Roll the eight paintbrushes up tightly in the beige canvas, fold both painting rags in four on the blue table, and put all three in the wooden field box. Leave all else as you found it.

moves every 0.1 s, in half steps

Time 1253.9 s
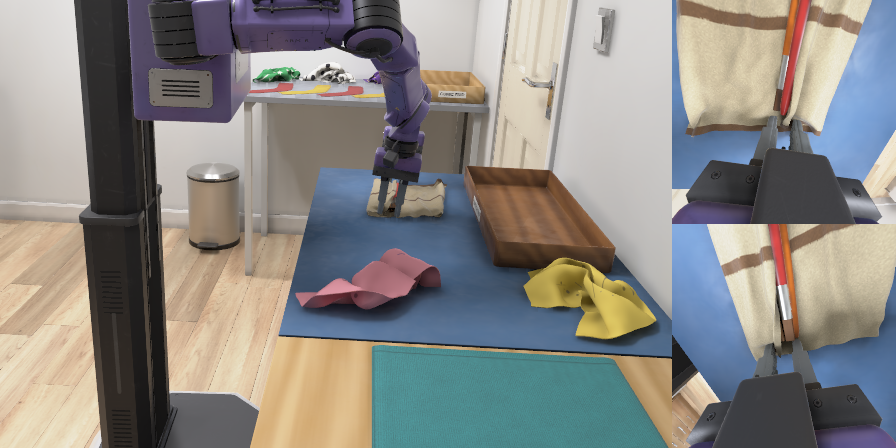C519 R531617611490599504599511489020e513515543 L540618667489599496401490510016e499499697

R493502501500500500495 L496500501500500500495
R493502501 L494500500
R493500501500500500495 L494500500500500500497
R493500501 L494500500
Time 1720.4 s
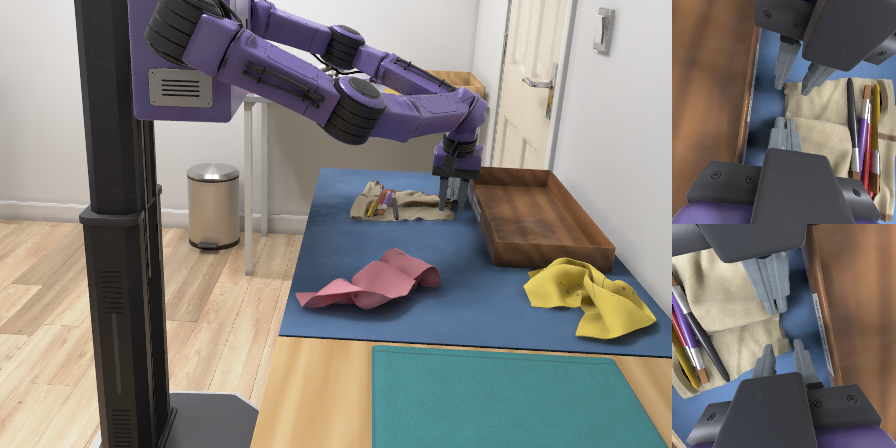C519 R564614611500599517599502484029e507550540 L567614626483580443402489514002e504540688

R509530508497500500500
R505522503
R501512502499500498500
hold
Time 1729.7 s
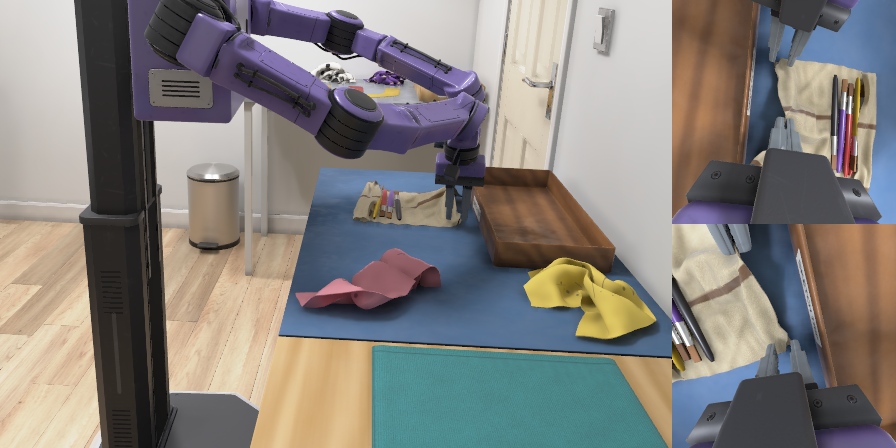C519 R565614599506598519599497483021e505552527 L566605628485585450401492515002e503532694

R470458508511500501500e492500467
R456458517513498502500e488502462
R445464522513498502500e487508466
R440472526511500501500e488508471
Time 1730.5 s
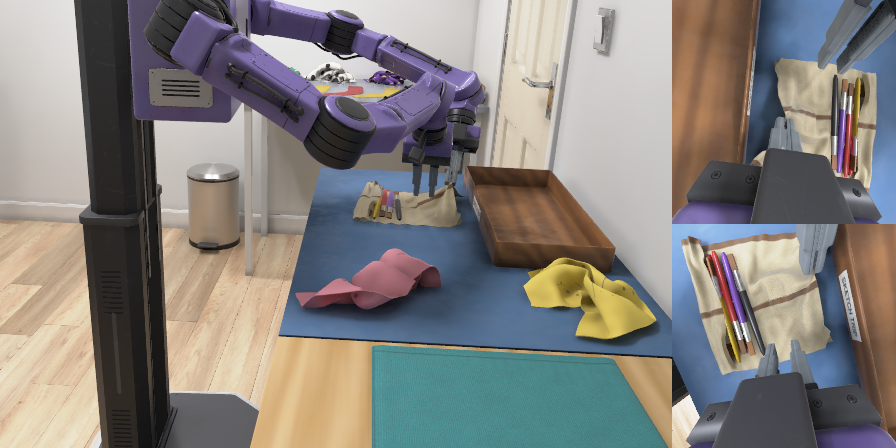C519 R547603606505595531599500484021e502554517 L566605628485585450401492515002e503532694

R435490532510500502500e489512488
R435492532510500502500e489512491
R435496532510498502500e488514492
R437496531510498502500e488516495
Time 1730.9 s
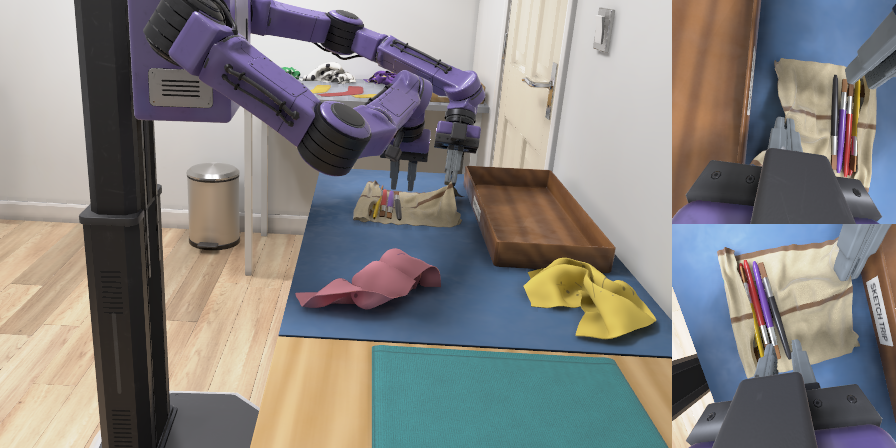C519 R536602612504593537599502484024e500556515 L566605628485585450401492515002e503532694

R437498534510500502500e487518498
R438500533510500502500e487518498
R442504534513500502500e486520499
R451506529513498502500e485520498
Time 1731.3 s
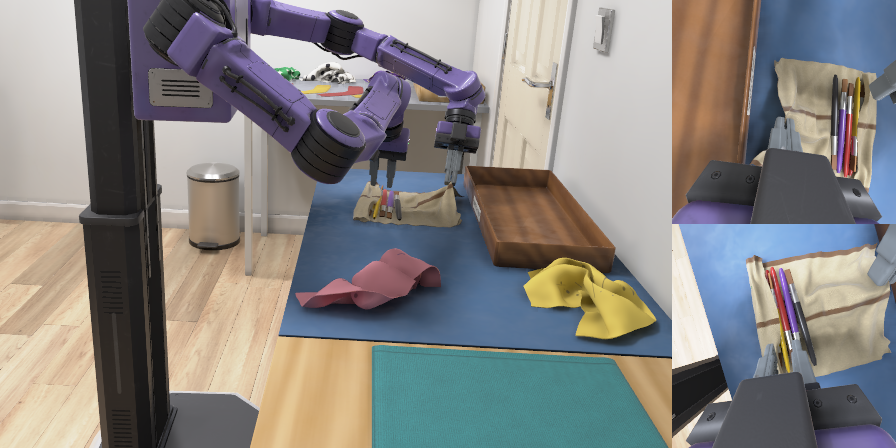C519 R526602617503590542599504484024e498559514 L566605628485585450401492515002e503532694

R466506522511498501500
R481504514508500501500
R491504508506500500500
hold
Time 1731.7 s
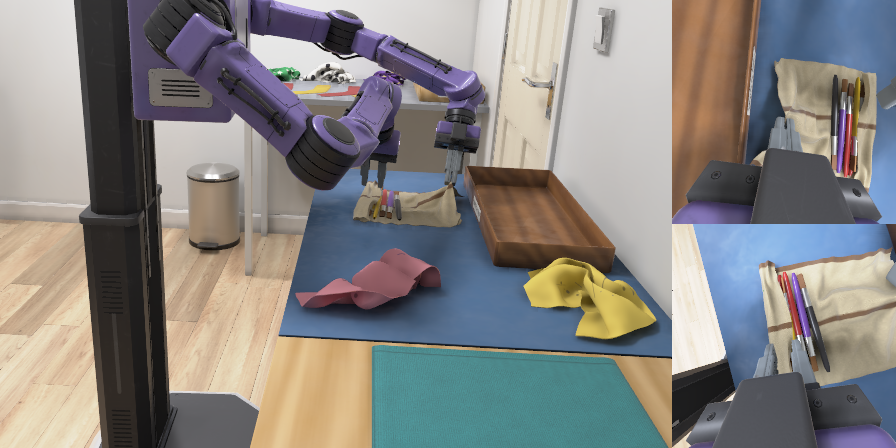C519 R523603620502588547599505485024e496561514 L566605628485585450401492515002e503532694

hold
hold
R502500499497500500500
R501502502493500501500
R503506503487500501500
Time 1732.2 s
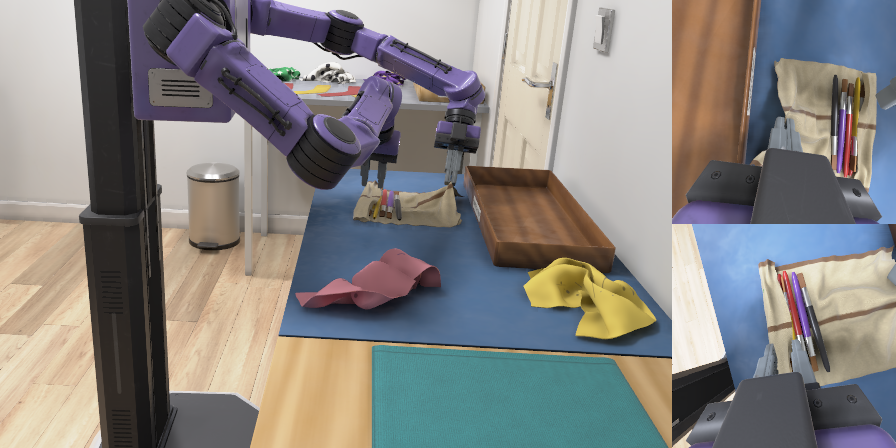C519 R523603620502589545599505485024e496561514 L566605628485586450401492515002e503532694

R502510506483500502503
R504516510482500500500
R506522510480500501500
R505526512480500501500e515496545
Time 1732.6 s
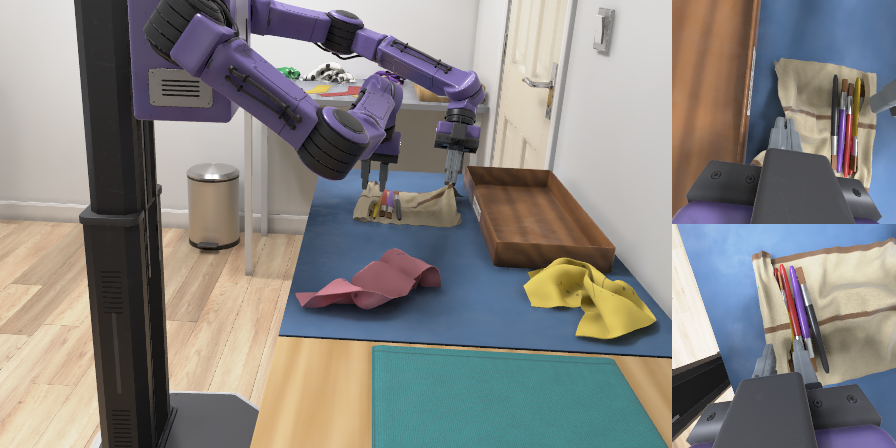C519 R523606621502594535599504484027e500559520 L566605628485586450401492515002e503532694

R505530512480500501500e512498548
R505532509479500500500e511500546
R505534509479500500500
R504528505483500499500
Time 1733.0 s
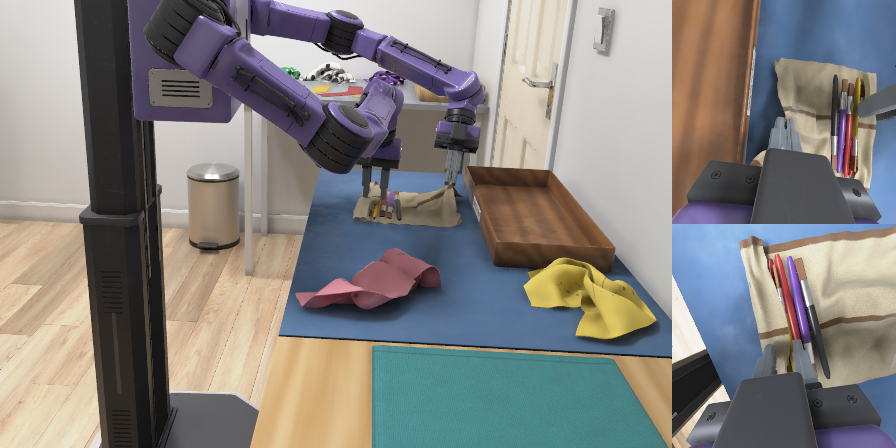C519 R524612623501597523599503484027e502559528 L566605628485585450401492515002e503532694

R503522503487500501500
R500512500
hold
hold
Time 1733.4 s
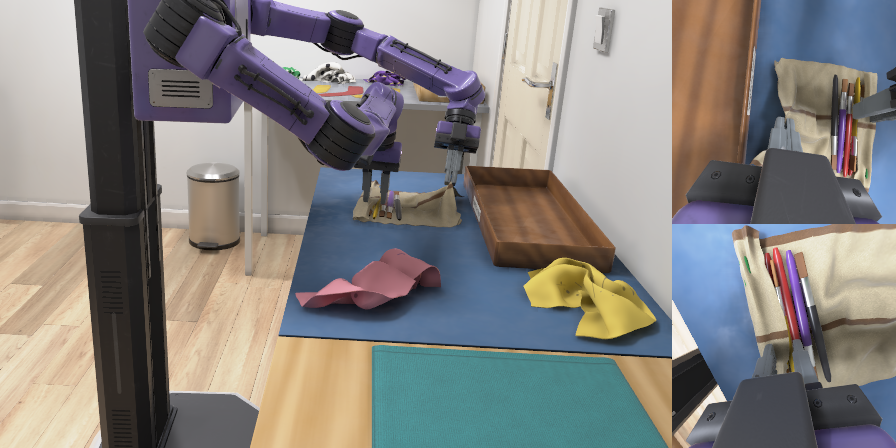C519 R524614623501598519599502484027e503558531 L566605628485585450401492515002e503532694

hold
hold
hold
R500500500500500500496
hold
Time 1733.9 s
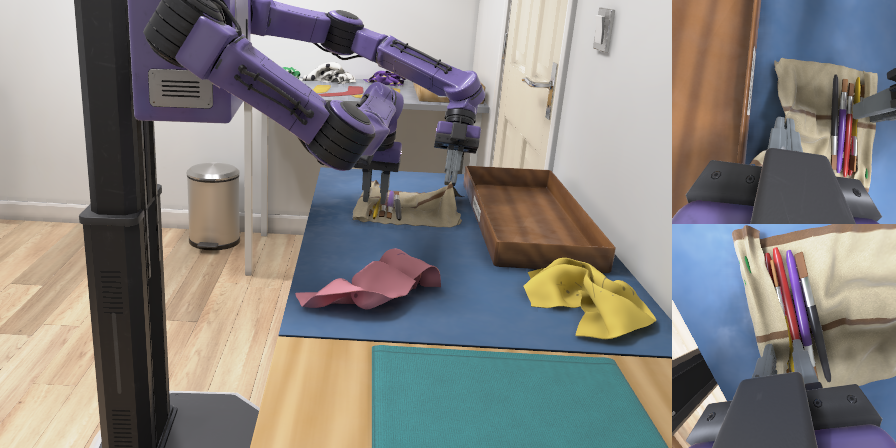C519 R524614623501598519599502484027e503558531 L566605628485585450401492515002e503532694

hold
hold
R500502500500500500496
hold
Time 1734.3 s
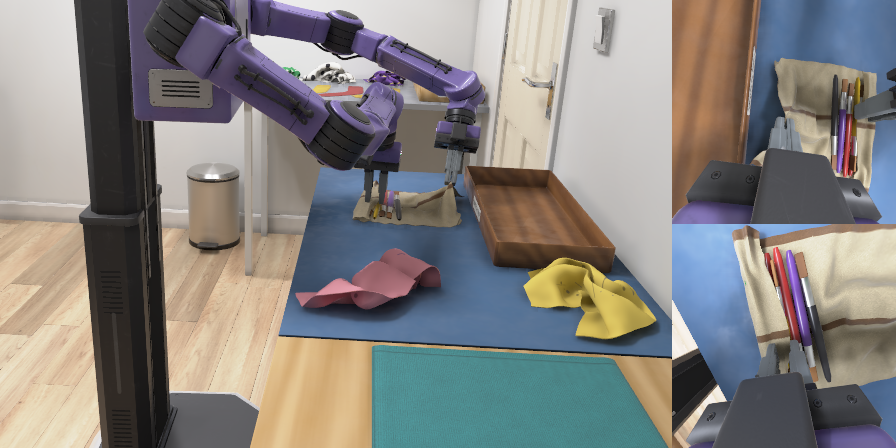C519 R524614623501598519599502484019e503558531 L566605628485585450401492515002e503532694

R500502500500500500496
hold
R500500500500500500497
hold
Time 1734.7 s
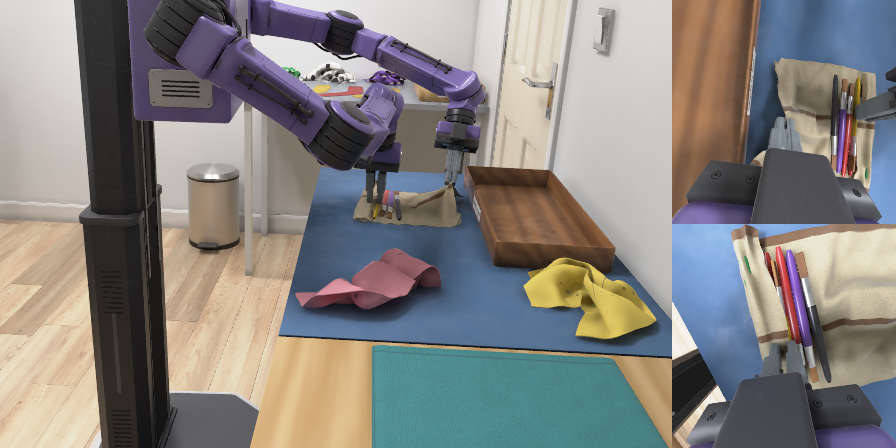C519 R524614623501598519599502484012e502558531 L566605628485585450401492515002e503532694

hold
hold
R500500500500500500497
hold
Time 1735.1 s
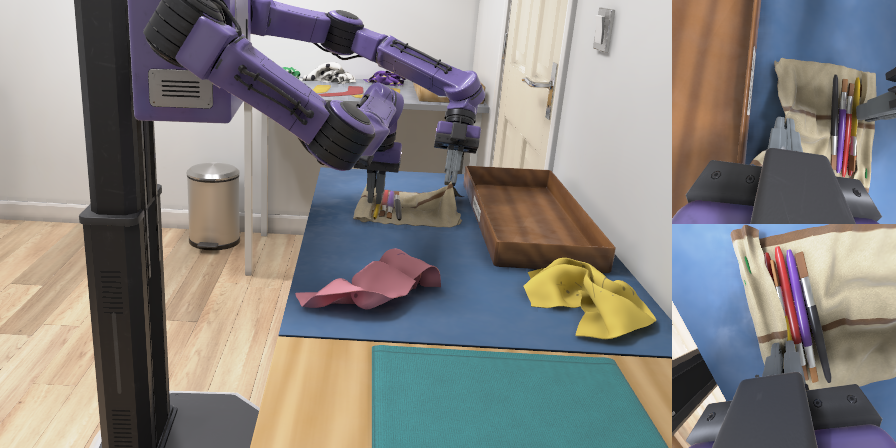C519 R524614623501598519599502484007e502558531 L566605628485585450401492515002e503532694

hold
hold
R500500500500500500497
hold
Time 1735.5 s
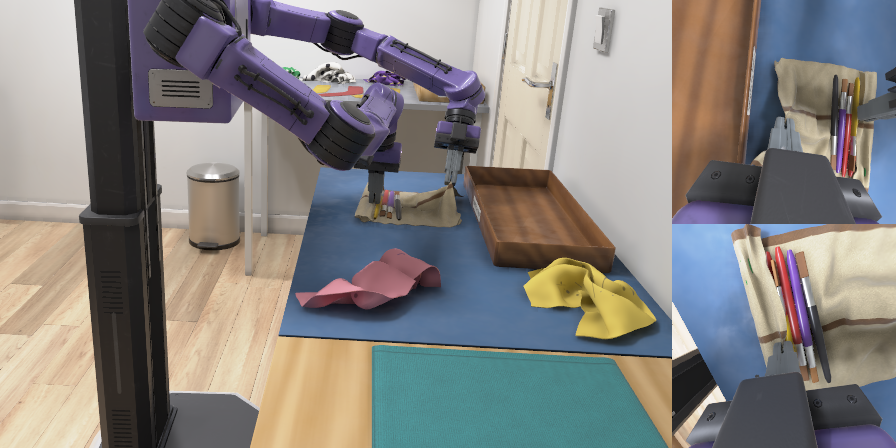C519 R525614623501598519599502484002e502558531 L566605628485585450401492515002e503532694

hold
hold
hold
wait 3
R499494498502500499500
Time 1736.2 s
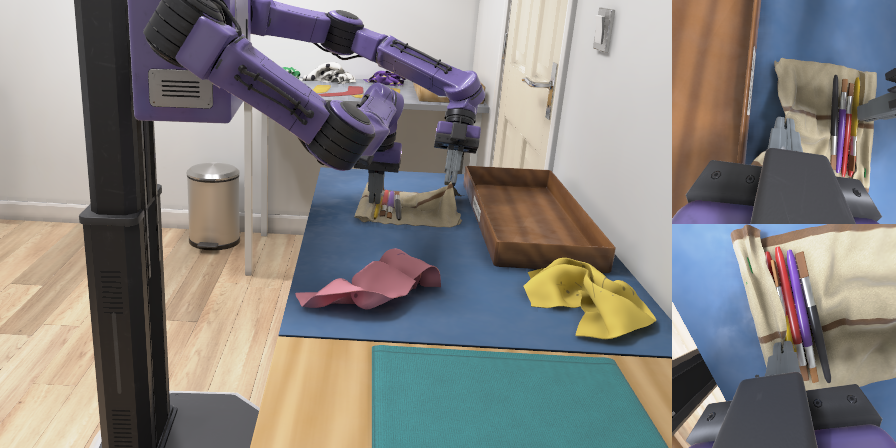C519 R525614623501598519599502484002e502558531 L566605628485585450401492515002e503532694

R497488500504500499500
R497482500
R496480501506500500500
R497480500506500500500e496502490
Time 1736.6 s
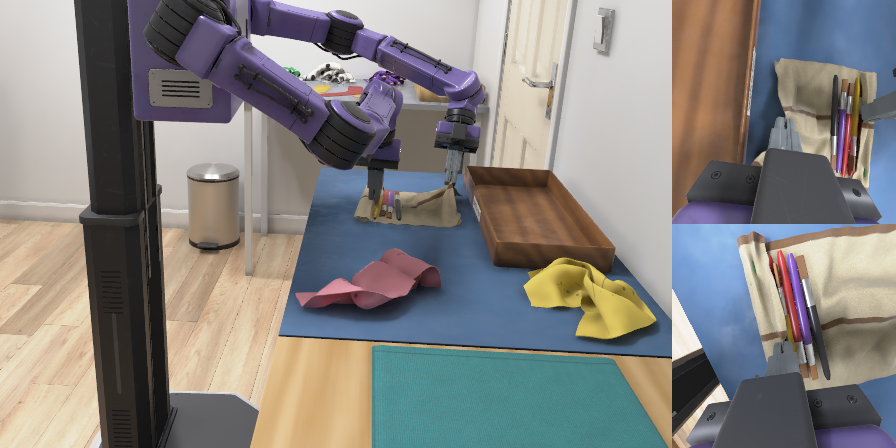C519 R524612623501598521599502484002e503558530 L566605628485585450401492515002e503532694

R497482500506500500500
hold
R500494500503500500500
hold
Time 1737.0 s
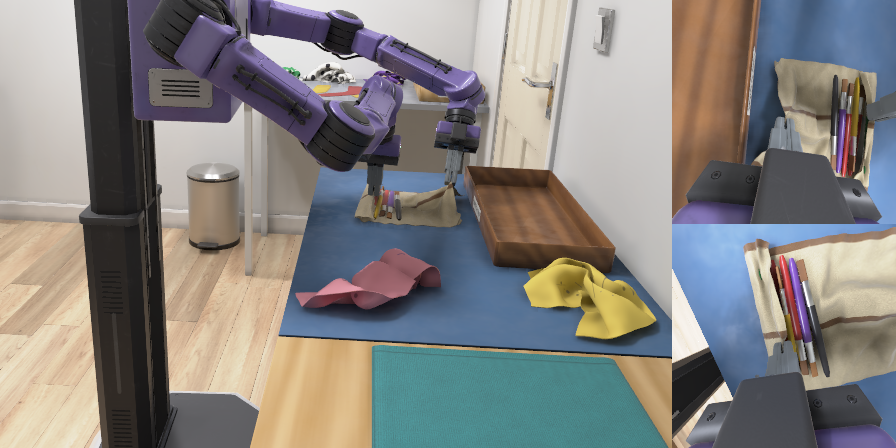C519 R524610623501597524599503484002e502558529 L566605628485585450401492515002e503532694

hold
hold
hold
hold
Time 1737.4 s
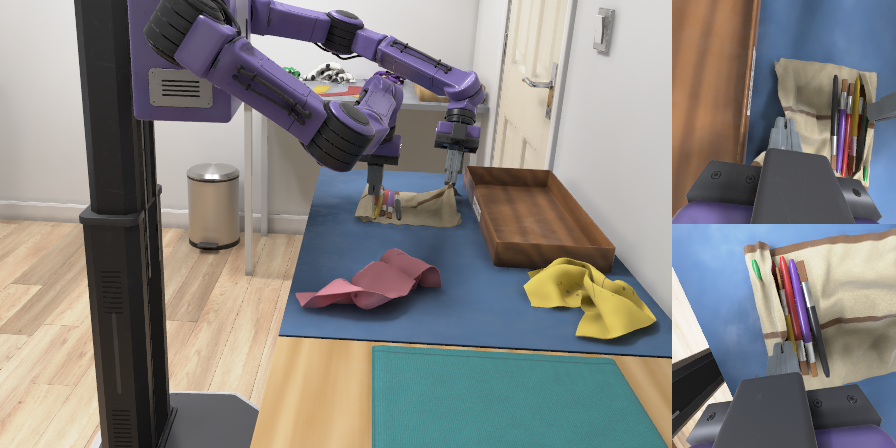C519 R524610623501597524599503484002e502558528 L566605628485585450401492515002e503532694

hold
R497498500502500499500 L498498501
R497496500503500500500 L497494500
R496492501507500499500 L493488501
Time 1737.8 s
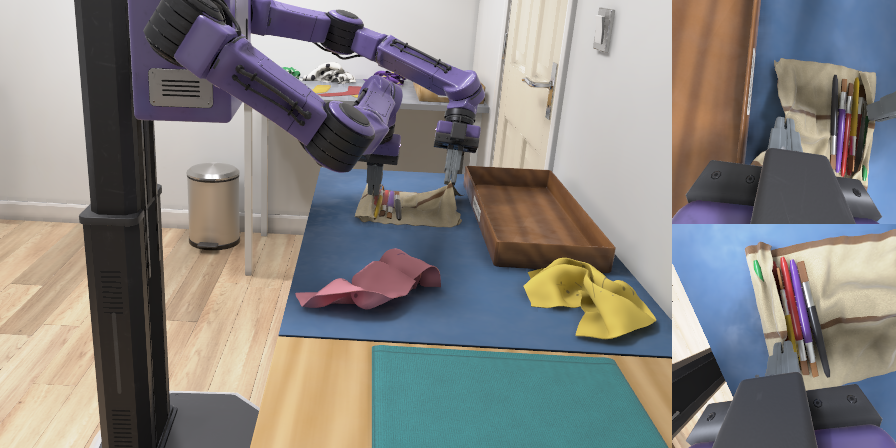C519 R524609623501597525599503484002e502558528 L565605629485585450401492515002e503532694

R494490502510500499500 L490484501
R493488501513500499500 L489480502498500501500e489498518
R492486499514500498500 L486478502
R493488501516500500500 L484476503497500500500
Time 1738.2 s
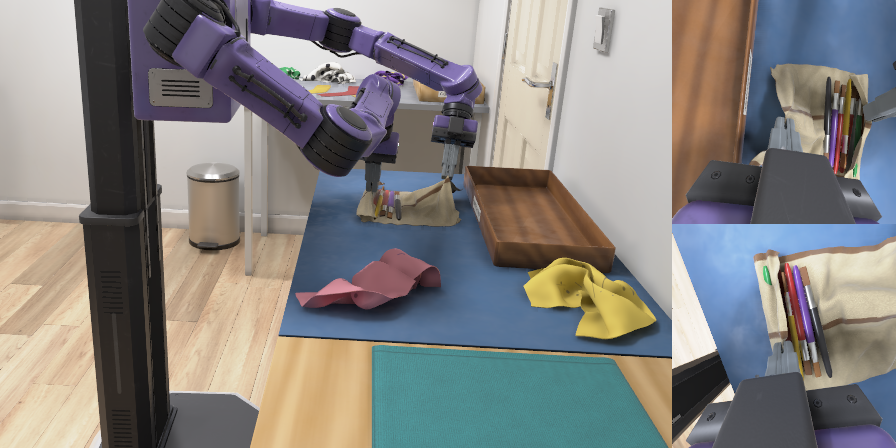C519 R523608623502595531599503484002e501559525 L564602629485585450401492515002e502531697

R493488501516500500500 L484476503497500500500
R493490501513500499500 L483478502
R494490500510500499500 L481480503497500500500
R497492500510500499500 L481480503
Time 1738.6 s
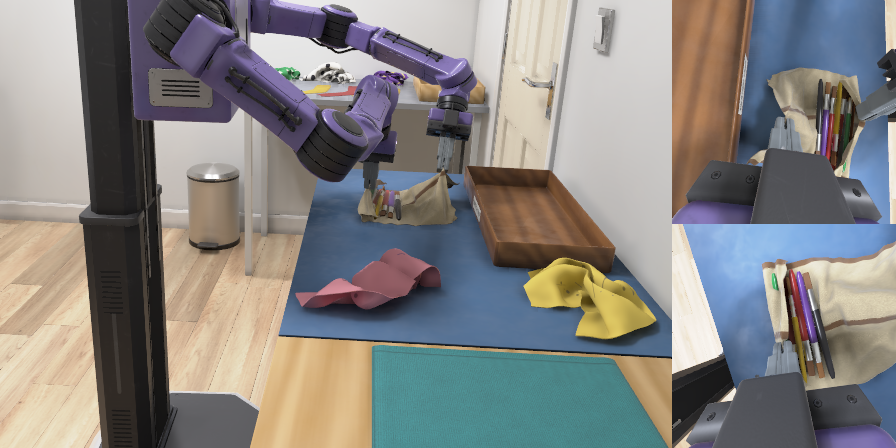C519 R521606624502592539599504484002e499560521 L560598629486585449401493515002e500529700

R497492500510500499500 L481480503497500497500
R497492500510500499500 L481480503
R497492500510500499500e487512488 L480482504497500497500
R497492500510500499500 L479482503
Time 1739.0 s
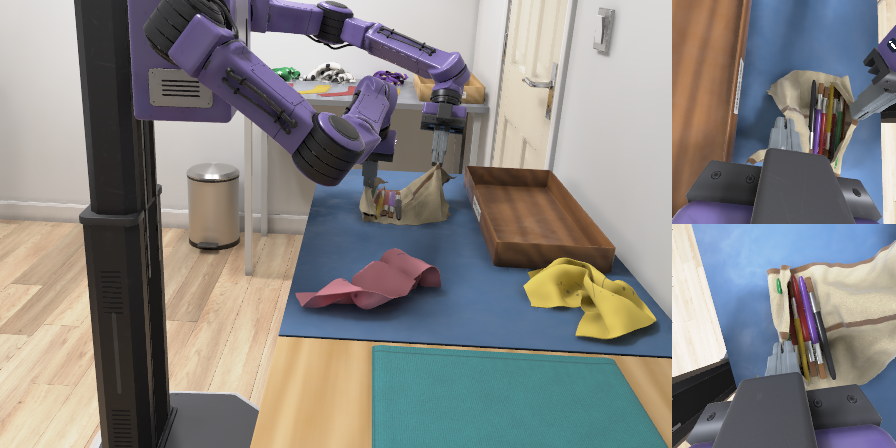C519 R521604624503590545599505485002e498561518 L557595630487584448401494515002e497527704

R497496500508500501500 L479482503496500498500
R499496498508500501500 L479482503
R497496500508500501500 L480484504
L484488503499500498500
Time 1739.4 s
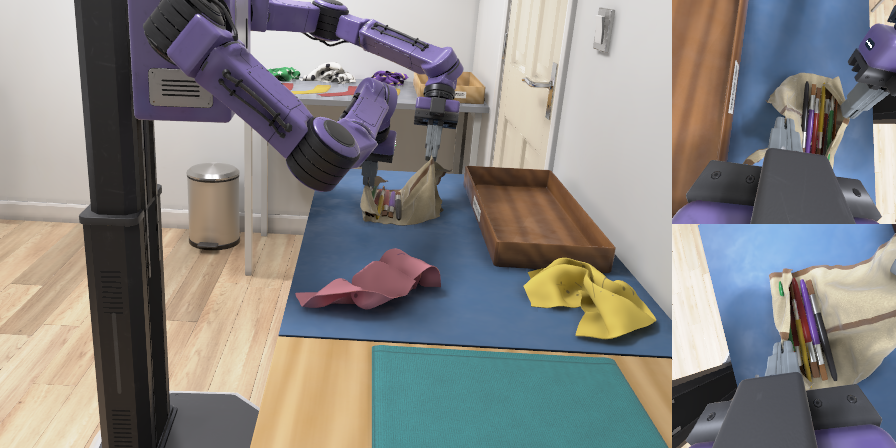C519 R521604624502587549599506485002e496563516 L554592630488583446401495515002e495526708

R500498500504500499500
L496496501
hold
hold
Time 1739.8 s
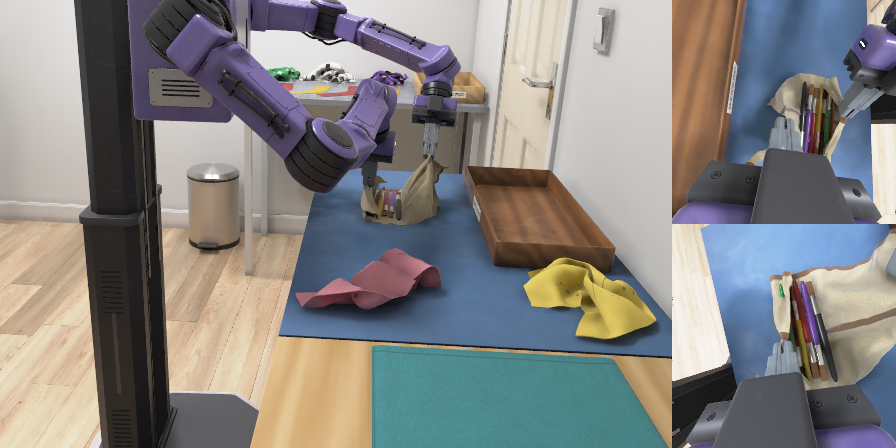C519 R521603624503587550599506485002e496563516 L553591631489583446401496514002e494526709

hold
hold
L497498500
L494496500
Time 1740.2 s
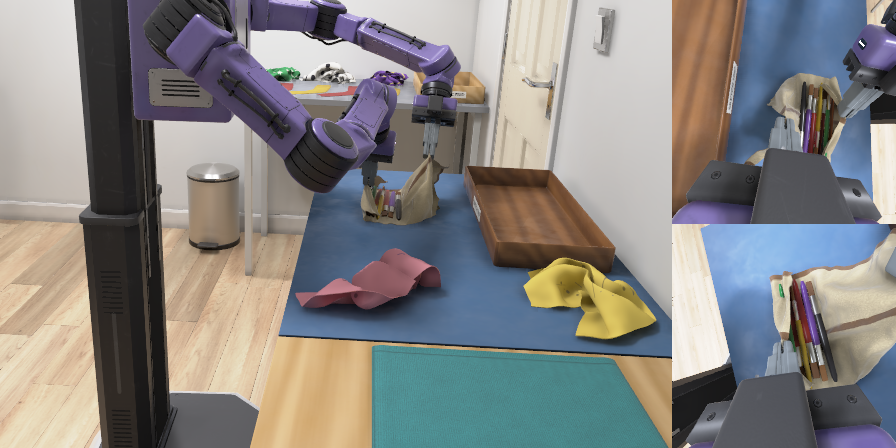C519 R521603624503587550599506485002e495563516 L553591631489583446401496514002e494525709

R502498499 L491492502499500498500
R502496499501500502500 L489490502497500497500
R503496500503500500500 L486486502
R503496500 L484486500497500497500
